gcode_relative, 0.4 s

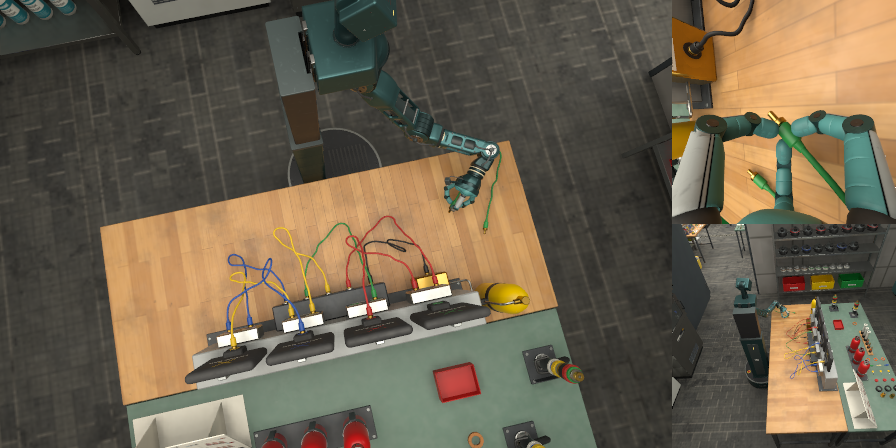R 379 -394 55, -40 -47 -79, 51 60 -62, 17, tips 0 -15 134, 16 9 135, -15 9 135. Base. Camera -122 -563 1482, 3 14 -99, 98 -22 0

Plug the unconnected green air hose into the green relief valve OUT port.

G91 G1 X-74.3 Y35.5 Z47.5 A-8.3 B6.4 C-2.5 S0.5
M100 (thumb) 0.0 -0.2 -0.2
M100 (index) -1.0 -0.5 -1.0
M100 (middle) 2.1 -0.5 -2.2
